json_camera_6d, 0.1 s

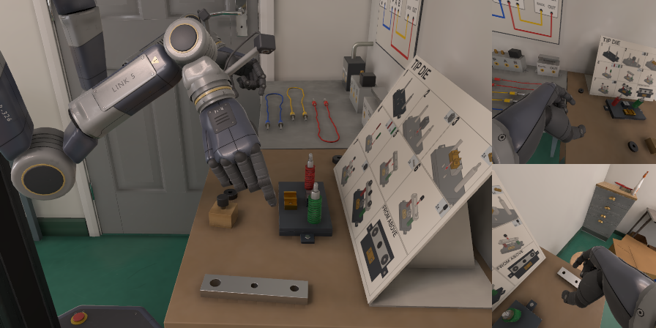R 30 32 629, 42 79 45, 11 44 -89, 35, tips 15 12 124, 16 81 125, 6 44 74, -10 40 66, -21 39 59. L 5 -177 1045, 17 92 -35, -98 12 -16, 31, tips 15 -15 124, 15 -78 125, 6 -44 74, -10 -40 66, -21 -39 60. Base. Camera 468, -3 -89 -45
{"right": {"position": [0.030, 0.032, 0.629], "rotation": [0.903, -0.419, -0.098, 0.109, 0.443, -0.890], "gripper": 0.035, "thumb": [0.015, 0.012, 0.124], "index": [0.016, 0.081, 0.125], "middle": [0.006, 0.044, 0.074], "ring": [-0.010, 0.040, 0.066], "little": [-0.021, 0.039, 0.059]}, "left": {"position": [0.005, -0.177, 1.045], "rotation": [0.107, -0.371, -0.922, -0.979, 0.122, -0.163], "gripper": 0.031, "thumb": [0.015, -0.015, 0.124], "index": [0.015, -0.078, 0.125], "middle": [0.006, -0.044, 0.074], "ring": [-0.010, -0.040, 0.066], "little": [-0.021, -0.039, 0.060]}, "base": [0.000, 0.000, 0.000]}

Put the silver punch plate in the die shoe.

{"right": {"position": [0.016, 0.079, 0.612], "rotation": [0.943, -0.291, -0.160, -0.013, 0.451, -0.893], "gripper": 0.035, "thumb": [0.015, 0.012, 0.124], "index": [0.016, 0.081, 0.125], "middle": [0.006, 0.044, 0.074], "ring": [-0.010, 0.040, 0.066], "little": [-0.021, 0.039, 0.059]}, "left": {"position": [0.006, -0.176, 1.045], "rotation": [0.107, -0.371, -0.923, -0.979, 0.122, -0.163], "gripper": 0.031, "thumb": [0.015, -0.015, 0.124], "index": [0.015, -0.079, 0.125], "middle": [0.006, -0.044, 0.074], "ring": [-0.010, -0.040, 0.065], "little": [-0.021, -0.040, 0.060]}, "base": [0.000, 0.000, 0.000]}
